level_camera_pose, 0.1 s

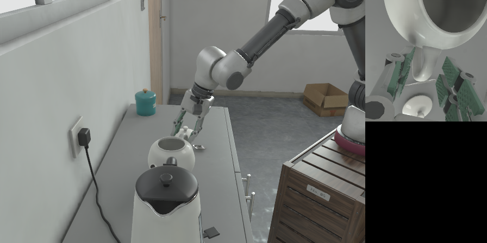R 13 483 863, -32 95 2, -88 -31 37, 44. Camera 585, 1 45 89, 100 -2 0
R503621466468595502412469537044

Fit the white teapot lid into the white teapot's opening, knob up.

R504619466468595502412469537044
